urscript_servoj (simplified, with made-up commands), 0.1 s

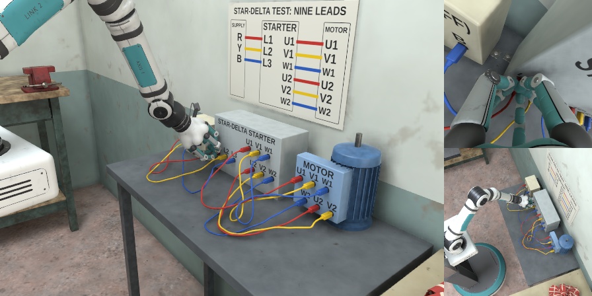R joints -15 50 101 60 -22 71, 741 95 69, 68 -16 -71, -43 -88 -22, 8, tips 0 -12 140, 3 -2 136, 6 8 139, -4 14 141, -11 -8 141. Torso joints 718. Base. Camera -56 -674 493, 69 63 -35, 68 -74 0
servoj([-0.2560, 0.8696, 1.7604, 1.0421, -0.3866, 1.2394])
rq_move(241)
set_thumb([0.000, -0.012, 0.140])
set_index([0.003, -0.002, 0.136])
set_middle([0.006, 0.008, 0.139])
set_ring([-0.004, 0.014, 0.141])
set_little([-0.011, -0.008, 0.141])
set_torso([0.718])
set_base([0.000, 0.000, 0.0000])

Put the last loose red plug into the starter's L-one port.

servoj([-0.2532, 0.8758, 1.7487, 1.0428, -0.3866, 1.2363])
rq_move(255)
set_thumb([0.000, 0.000, 0.131])
set_index([-0.010, 0.003, 0.125])
set_middle([-0.006, -0.008, 0.123])
set_ring([0.006, -0.008, 0.123])
set_little([0.011, 0.004, 0.122])
set_base([0.000, 0.000, -0.0005])
